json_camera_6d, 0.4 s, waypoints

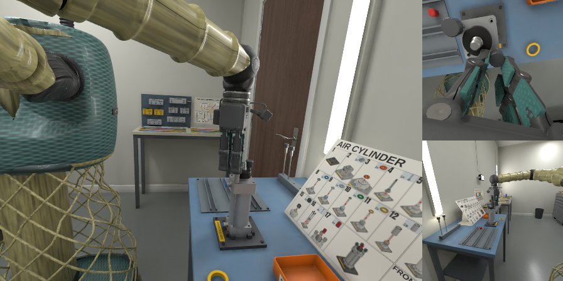R 49 56 482, -6 97 22, -30 19 -93, 20. Base. Camera 376, 6 -97 -22
{"arm": {"position": [0.049, 0.056, 0.482], "rotation": [0.951, 0.120, -0.284, -0.303, 0.191, -0.934], "gripper": 0.020}, "base": [0.000, 0.000, 0.000]}

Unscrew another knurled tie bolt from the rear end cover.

{"arm": {"position": [0.051, 0.058, 0.468], "rotation": [0.883, -0.053, 0.466, 0.465, 0.227, -0.856], "gripper": 0.012}, "base": [0.000, 0.000, 0.000]}
